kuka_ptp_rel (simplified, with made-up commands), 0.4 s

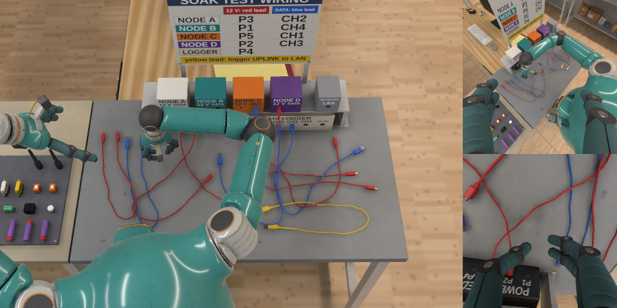R joints 78 56 -55 110 78 -97 -14, 464 -165 941, 11 -1 -99, 14 99 0, 26, tips 0 -22 146, 12 21 147, -12 21 147. L joints 130 59 -37 96 -54 96 -71, 295 30 1414, 19 -60 -77, -95 -30 0, 126, tips 0 75 145, 12 -74 147, -12 -74 147. Torso joints 467. Base. Camera -440 -69 2433, 47 -17 -86, -37 -93 -2

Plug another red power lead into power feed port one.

R: PTP_REL {A1 0.00, A2 -0.04, A3 -0.03, A4 -0.21, A5 -0.01, A6 0.05, A7 -0.16}
R: GRIP(25.4)
L: PTP_REL {A1 -0.05, A2 -0.08, A3 -0.06, A4 -0.14, A5 -0.08, A6 0.01, A7 -0.13}
SET_base({forward -5.2, left 4.0, turn_left 5.47})
